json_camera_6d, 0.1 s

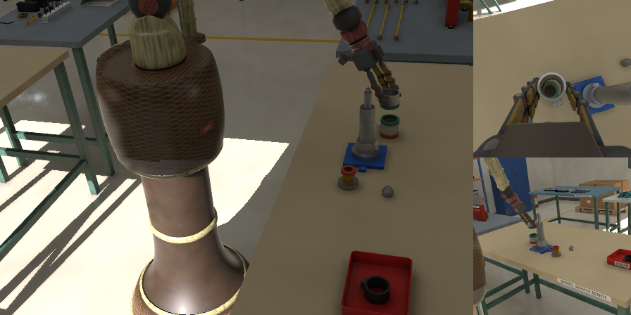R 470 -185 1729, 51 83 24, -52 51 -68, 56. Base. Camera 978, -9 -83 -55
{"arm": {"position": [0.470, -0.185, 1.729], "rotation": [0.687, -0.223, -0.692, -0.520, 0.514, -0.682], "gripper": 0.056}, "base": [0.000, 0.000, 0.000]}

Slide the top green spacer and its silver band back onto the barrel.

{"arm": {"position": [0.453, -0.216, 1.690], "rotation": [0.680, -0.215, -0.702, -0.535, 0.509, -0.674], "gripper": 0.046}, "base": [0.000, 0.000, 0.000]}
